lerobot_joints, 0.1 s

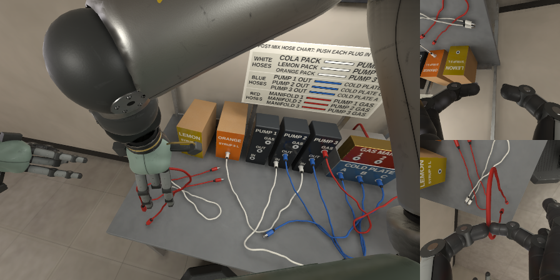R joints 131 1 -94 118 -71 22 32, 367 81 382, 22 3 -98, -98 3 -21, 0, tips 0 -10 130, 23 77 145, 0 6 133, -23 78 145. L joints 91 99 -83 124 -55 10 -5, 492 387 331, 54 -39 -74, 58 82 -1, 26, tips 0 23 129, 23 -102 129, 0 -21 130, -23 -103 129. Torso joints 813. Base. Camera 132 -7 737, 66 -9 -74, -13 -99 0
{"right_j1.pos": 131.0, "right_j2.pos": 0.9, "right_j3.pos": -94.3, "right_j4.pos": 117.6, "right_j5.pos": -71.0, "right_j6.pos": 22.3, "right_j7.pos": 31.8, "right_grip.pos": 0, "right_thumb_x.pos": 0.0, "right_thumb_y.pos": -10.3, "right_thumb_z.pos": 129.8, "right_index_x.pos": 23.0, "right_index_y.pos": 77.4, "right_index_z.pos": 145.3, "right_middle_x.pos": 0.0, "right_middle_y.pos": 6.3, "right_middle_z.pos": 132.8, "right_ring_x.pos": -23.0, "right_ring_y.pos": 77.8, "right_ring_z.pos": 144.6, "left_j1.pos": 90.9, "left_j2.pos": 98.6, "left_j3.pos": -83.3, "left_j4.pos": 123.6, "left_j5.pos": -54.6, "left_j6.pos": 10.2, "left_j7.pos": -5.0, "left_grip.pos": 20, "left_thumb_x.pos": 0.0, "left_thumb_y.pos": 22.7, "left_thumb_z.pos": 128.8, "left_index_x.pos": 23.0, "left_index_y.pos": -102.2, "left_index_z.pos": 129.3, "left_middle_x.pos": 0.0, "left_middle_y.pos": -20.6, "left_middle_z.pos": 130.3, "left_ring_x.pos": -23.0, "left_ring_y.pos": -102.9, "left_ring_z.pos": 128.7, "t1.pos": 812.5, "forward.pos": 0.0, "left.pos": 0.0, "turn_left.pos": 0.0}

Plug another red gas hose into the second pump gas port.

{"right_j1.pos": 130.9, "right_j2.pos": 0.9, "right_j3.pos": -94.3, "right_j4.pos": 117.7, "right_j5.pos": -71.0, "right_j6.pos": 22.3, "right_j7.pos": 31.8, "right_grip.pos": 0, "right_thumb_x.pos": 0.0, "right_thumb_y.pos": 0.9, "right_thumb_z.pos": 122.6, "right_index_x.pos": 23.0, "right_index_y.pos": 76.8, "right_index_z.pos": 145.1, "right_middle_x.pos": 0.0, "right_middle_y.pos": -12.7, "right_middle_z.pos": 119.2, "right_ring_x.pos": -23.0, "right_ring_y.pos": 77.9, "right_ring_z.pos": 144.5, "left_j1.pos": 90.9, "left_j2.pos": 98.6, "left_j3.pos": -83.3, "left_j4.pos": 123.6, "left_j5.pos": -54.6, "left_j6.pos": 10.2, "left_j7.pos": -5.0, "left_grip.pos": 21, "left_thumb_x.pos": 0.0, "left_thumb_y.pos": 22.7, "left_thumb_z.pos": 129.2, "left_index_x.pos": 23.0, "left_index_y.pos": -101.9, "left_index_z.pos": 129.7, "left_middle_x.pos": 0.0, "left_middle_y.pos": -20.5, "left_middle_z.pos": 130.3, "left_ring_x.pos": -23.0, "left_ring_y.pos": -102.2, "left_ring_z.pos": 129.0, "t1.pos": 812.5, "forward.pos": 0.0, "left.pos": 0.1, "turn_left.pos": 0.0}
